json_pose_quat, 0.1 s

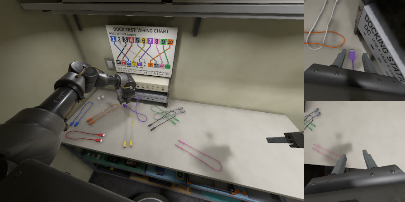R 473 -399 244, 41 14 -90, 34 -94 1, 50. L 669 417 54, 32 44 -84, 82 -58 0, 49. Base. Camera 129 24 653, 70 21 -69, 29 -96 0
{"right": {"position": [0.473, -0.399, 0.244], "rotation": [0.035, -0.960, -0.170, -0.219], "gripper": 0.050}, "left": {"position": [0.669, 0.417, 0.054], "rotation": [0.130, -0.851, -0.441, -0.253], "gripper": 0.049}, "base": [0.000, 0.000, 0.000]}

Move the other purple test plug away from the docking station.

{"right": {"position": [0.474, -0.400, 0.244]}, "left": {"position": [0.667, 0.416, 0.037], "gripper": 0.038}}
